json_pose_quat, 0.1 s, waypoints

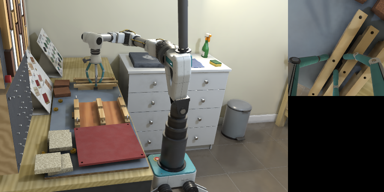R 483 -313 51, 0 0 -100, 0 -100 0, 46, tips 0 -29 199, 25 15 200, -26 14 199. Base. Camera 632 1401 784, -25 -87 -43, -97 24 7
{"arm": {"position": [0.483, -0.313, 0.051], "rotation": [0.002, 1.000, 0.000, -0.001], "gripper": 0.046, "thumb": [0.000, -0.029, 0.199], "index": [0.025, 0.015, 0.200], "middle": [-0.026, 0.014, 0.199]}, "base": [0.000, 0.000, 0.000]}

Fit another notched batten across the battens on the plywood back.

{"arm": {"position": [0.483, -0.312, 0.045], "rotation": [0.002, 1.000, -0.002, 0.001], "index": [0.026, 0.015, 0.200], "middle": [-0.026, 0.015, 0.200]}}
